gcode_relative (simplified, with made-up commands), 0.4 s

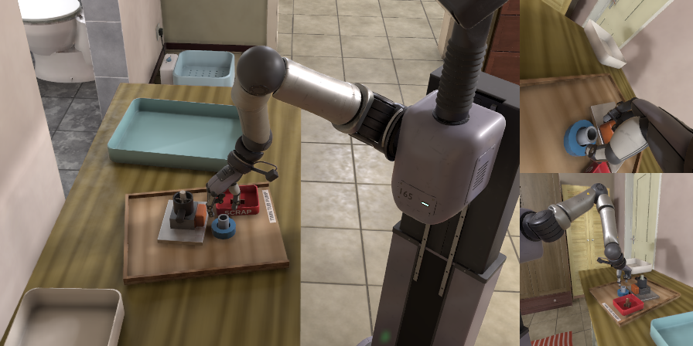R 266 -415 79, 0 0 -100, 93 -36 0, 30, tips 12 10 104, 13 68 105, 6 37 62, -9 34 55. Base. Camera 1028 412 1070, -58 -54 -62, -69 73 1

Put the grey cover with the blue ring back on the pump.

G91 G1 X-0.3 Y-0.3 Z-1.2 A0.0 B0.0 C0.0 S29.8
